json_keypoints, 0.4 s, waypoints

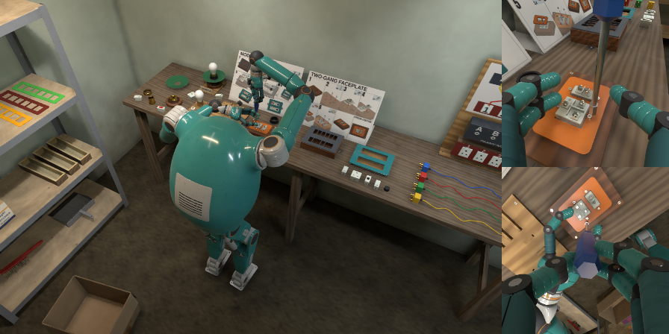R 448 68 1063, 1 1 -100, -57 -82 -2, 13, tips 0 -15 145, 12 17 146, -12 12 146. L 456 72 914, 38 -87 -33, -92 -39 -1, 50, tips 0 34 145, 12 -33 147, -12 -33 147. Base. Camera -874 -666 2171, 59 34 -73, 50 -87 0
{"right": {"points": [446.3, 66.3, 1182.7, 457.3, 81.2, 1063.0, 438.6, 54.5, 1062.4], "thumb": [0.0, -15.0, 144.7], "index": [11.5, 16.9, 146.5], "middle": [-11.5, 12.5, 146.2]}, "left": {"points": [411.4, 176.3, 953.3, 424.5, 58.6, 913.7, 488.4, 86.0, 914.4], "thumb": [0.0, 33.9, 145.4], "index": [11.5, -33.0, 146.5], "middle": [-11.5, -32.6, 146.5]}, "base": [0.0, 0.0, 0.000]}

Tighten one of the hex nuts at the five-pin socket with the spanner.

{"right": {"points": [450.0, 62.3, 1169.5, 457.3, 71.9, 1049.7, 445.8, 55.6, 1049.4], "thumb": [0.0, 1.9, 136.7], "index": [11.5, 1.6, 140.1], "middle": [-11.5, -1.2, 140.3]}, "left": {"points": [411.5, 176.3, 953.4, 424.1, 58.4, 913.8, 488.9, 86.1, 914.5], "thumb": [0.0, 34.5, 145.3], "index": [11.5, -33.4, 146.4], "middle": [-11.5, -33.0, 146.5]}, "base": [-0.1, -0.2, 0.000]}
